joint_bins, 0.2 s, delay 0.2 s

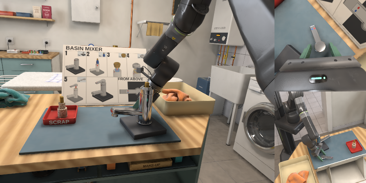R joints 31 53 73 38 37 109, 620 -295 28, 50 14 -86, 23 -97 -2, 61. Torso joints 469. Camera 199 318 330, 54 -79 -29, -81 -58 6

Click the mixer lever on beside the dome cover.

128 128 128 128 128 128 0 128
